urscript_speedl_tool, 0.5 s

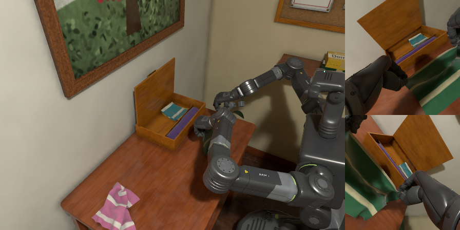R 259 851 1116, -8 98 18, -96 -13 25, 0, tips 15 38 124, 21 50 126, 4 48 125, -12 47 122, -28 49 110. L 156 836 928, 4 98 21, 79 9 -61, 0, tips 15 -35 124, 21 -47 124, 4 -45 125, -13 -47 121, -28 -49 109. Camera 982, 0 62 78, 100 0 0

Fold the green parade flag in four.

speedl(in_tool([-0.005, 0.059, 0.070, 0.09, 0.04, 0.06]), a=5) # right
rq_move(255) # right
set_thumb([0.000, 0.000, 0.000]) # right
set_index([0.000, 0.000, 0.000]) # right
set_middle([0.000, 0.000, 0.000]) # right
set_ring([0.000, 0.000, 0.000]) # right
set_little([0.000, 0.000, 0.000]) # right
speedl(in_tool([-0.025, -0.063, 0.064, -0.03, -0.01, -0.02]), a=5) # left
rq_move(255) # left
set_thumb([0.000, 0.000, 0.000]) # left
set_index([0.000, 0.000, 0.000]) # left
set_middle([0.000, 0.000, 0.000]) # left
set_ring([0.000, 0.000, 0.000]) # left
set_little([0.000, 0.000, 0.000]) # left
